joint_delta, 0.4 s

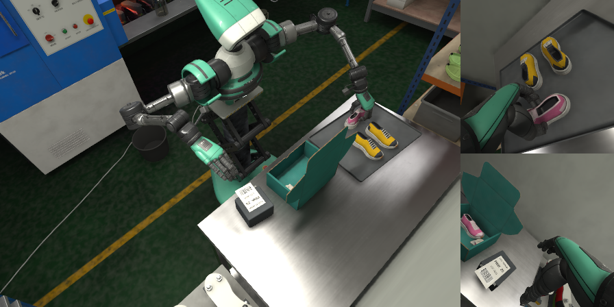R joints 103 104 -71 117 97 -64 5, 421 -420 1203, 25 4 -97, 95 18 25, 96, tips 15 -12 123, 21 106 124, 4 106 125, -13 107 122, -28 104 102. L joints 109 71 -118 102 76 -56 39, 503 343 944, -21 0 -98, -98 -4 21, 37, tips 15 -20 124, 24 -72 125, 7 -72 125, -10 -40 66, -21 -39 59. Torso joints 298. Base. Camera 941 -730 2065, -50 34 -79, 66 74 -10

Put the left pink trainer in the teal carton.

Rt500500500i500500500r500500500l500500500 L500500500500500500500481t500493499i500505500m500505499r500500500l499500499 B500500500
